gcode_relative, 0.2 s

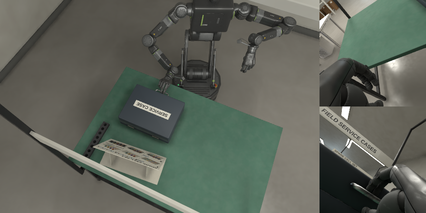R 533 -343 873, 84 -36 -41, 37 -16 91, 26, tips 15 25 124, 25 66 126, 7 66 125, -10 39 62, -22 39 58. L 381 235 1002, 1 -7 -100, -99 14 -2, 27, tips 15 -26 124, 23 -67 125, 6 -68 125, -10 -41 66, -22 -39 59. Base. Camera 1484 -319 2564, -44 -2 -90, -3 100 -1

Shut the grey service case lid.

T1 G91 G1 X0.0 Y0.0 Z0.0 A0.0 B0.0 C0.0 S24.1
T1 M100 (ring) 0.1 0.2 1.3
T1 M100 (little) 0.4 -1.0 1.2
